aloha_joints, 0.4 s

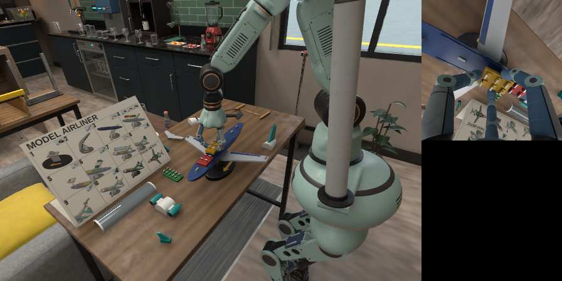R joints -30 10 124 -8 38 -60, 316 187 132, 1 -1 -100, -11 99 -1, 39, tips 0 -28 146, 24 14 146, -23 13 146. Torso joints 261. Base. Camera -136 785 631, 52 -66 -54, -81 -59 -5
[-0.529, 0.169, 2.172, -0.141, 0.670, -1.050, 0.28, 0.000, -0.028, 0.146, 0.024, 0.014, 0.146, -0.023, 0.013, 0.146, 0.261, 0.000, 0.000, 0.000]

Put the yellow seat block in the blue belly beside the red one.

[-0.522, 0.188, 2.188, -0.133, 0.626, -1.061, 0.17, 0.000, -0.022, 0.144, 0.013, 0.010, 0.142, -0.014, 0.009, 0.143, 0.261, 0.000, 0.000, 0.000]
